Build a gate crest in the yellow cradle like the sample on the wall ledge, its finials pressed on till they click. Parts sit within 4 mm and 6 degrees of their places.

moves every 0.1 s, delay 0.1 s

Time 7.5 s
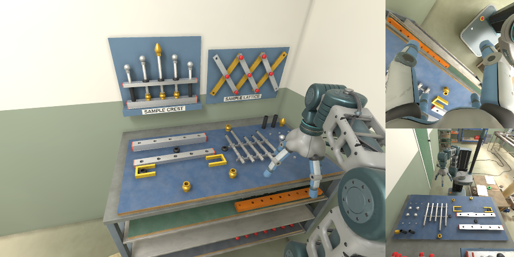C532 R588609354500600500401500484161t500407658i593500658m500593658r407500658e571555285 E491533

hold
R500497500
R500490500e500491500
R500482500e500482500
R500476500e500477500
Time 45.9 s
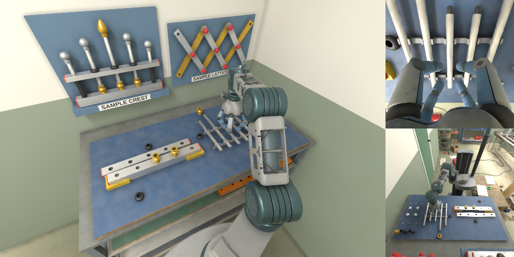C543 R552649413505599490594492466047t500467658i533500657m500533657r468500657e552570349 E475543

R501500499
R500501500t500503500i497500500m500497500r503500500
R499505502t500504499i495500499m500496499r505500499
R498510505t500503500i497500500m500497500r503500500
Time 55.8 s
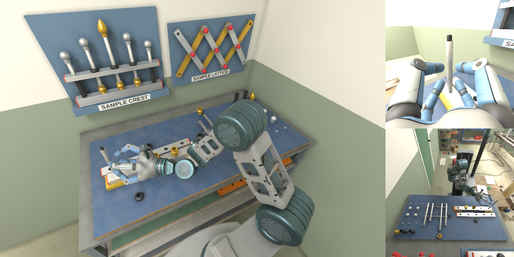C543 R434630345402512516520570568040t500471657i530500657m500530657r470500657e530567325 E475543

R500451501500495500500
R500451500500495500500
R500455501500495500500
R500462501500496500500
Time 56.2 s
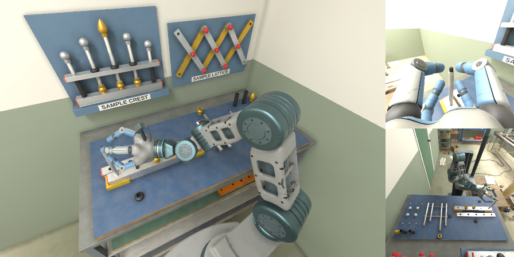C543 R434608345401512508515570570040t500471657i530500657m500530657r470500657e543555315 E475543

R500469500500497500500
R500477500500497500500
R500484500
hold
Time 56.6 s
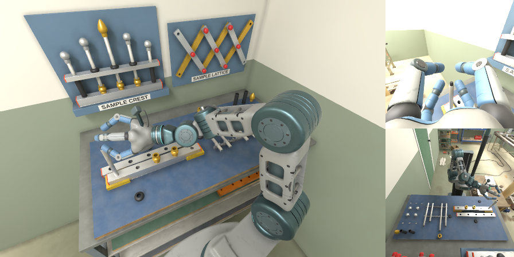C543 R434598345401513504512570570040t500471657i530500657m500530657r470500657e547553312 E475543

R500498500
hold
hold
B500500502
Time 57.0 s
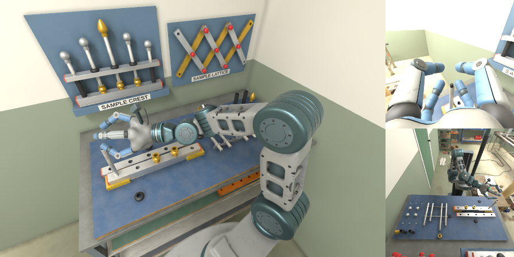C543 R434597345401513504512570570040t500471657i530500657m500530657r470500657e547553311 E475543

B499500506
B497500512
B495500519
B494500525
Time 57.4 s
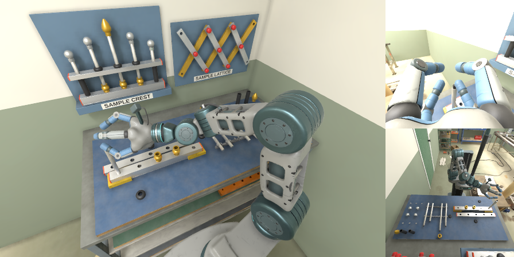C543 R434597345401513504512570570040t500471657i530500657m500530657r470500657e547553312 E475543

R499499499 B493500530
B491500536
B489500542
R500500499 B488500547
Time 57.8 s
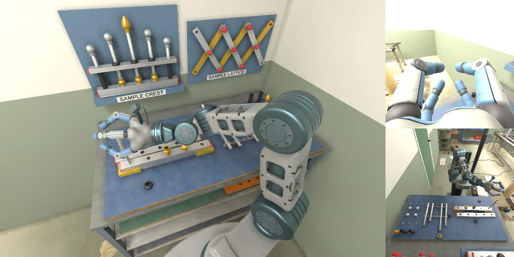C543 R434597345401513504512570570040t500471657i530500657m500530657r470500657e548553312 E475543

B487499552
B486499557
B485499561
B484499564
